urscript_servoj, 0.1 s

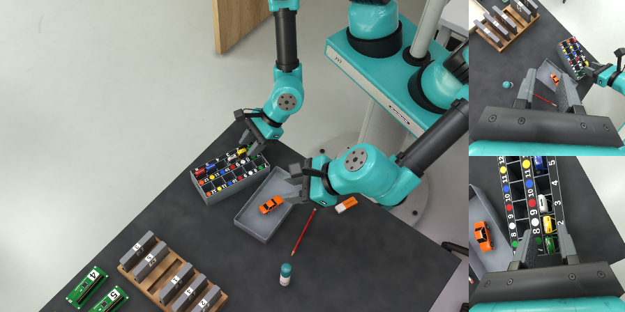R joints -19 47 122 -122 37 -43, 635 -2 83, 61 -5 -79, -10 -100 -1, 33. L joints 12 27 94 -143 -38 -83, 719 270 317, 49 -54 -68, -67 -74 11, 33. Camera 1121 681 1332, -29 -46 -84, -82 57 -3
servoj([-0.3312, 0.8185, 2.1220, -2.1359, 0.6373, -0.7546]) # right
rq_move(164) # right
servoj([0.2101, 0.4701, 1.6451, -2.4916, -0.6644, -1.4448]) # left
rq_move(164) # left

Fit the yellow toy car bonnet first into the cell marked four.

servoj([-0.3402, 0.7998, 2.1219, -2.1039, 0.6290, -0.7833]) # right
